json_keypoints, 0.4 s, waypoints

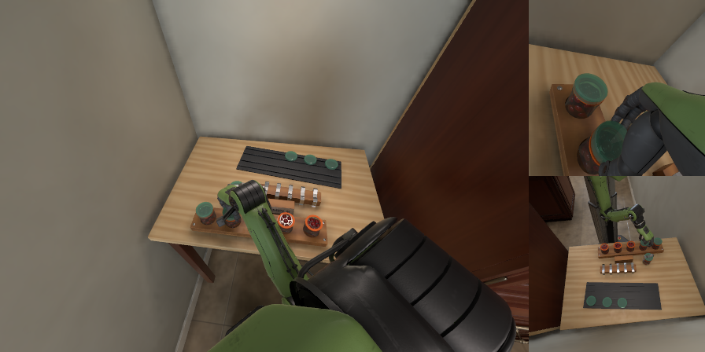R 457 -142 100, -1 0 -100, 100 5 -1, 52, tips 15 12 124, 24 79 125, 7 79 125, -10 43 55. Base. Camera 113 -44 698, 52 -36 -77, -57 -82 0
{"arm": {"points": [458.0, -142.6, 220.4, 420.7, -144.0, 100.7, 492.9, -140.7, 100.0], "thumb": [14.6, 11.9, 124.4], "index": [23.8, 79.3, 125.2], "middle": [6.5, 79.3, 125.3], "ring": [-10.0, 42.7, 55.3]}, "base": [0.0, 0.0, 0.000]}

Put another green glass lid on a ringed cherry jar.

{"arm": {"points": [458.5, -142.6, 216.3, 417.5, -144.6, 96.8, 496.2, -140.3, 95.7], "thumb": [14.4, 7.7, 124.4], "index": [24.0, 83.0, 125.3], "middle": [6.5, 83.0, 125.4], "ring": [-10.0, 41.9, 55.8]}, "base": [-0.1, 0.0, 0.001]}
